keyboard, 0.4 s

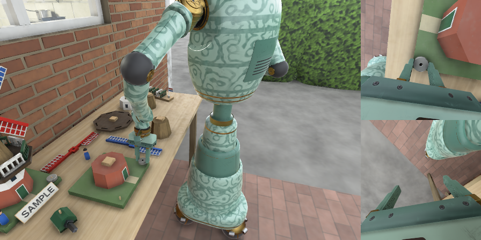R 367 515 1269, 0 100 -1, -74 0 -67, 110. L -171 613 688, -7 98 -19, -96 -1 29, 37. Base. Camera 1402, 0 51 86, 100 1 0

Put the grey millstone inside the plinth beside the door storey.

L> f10 x10
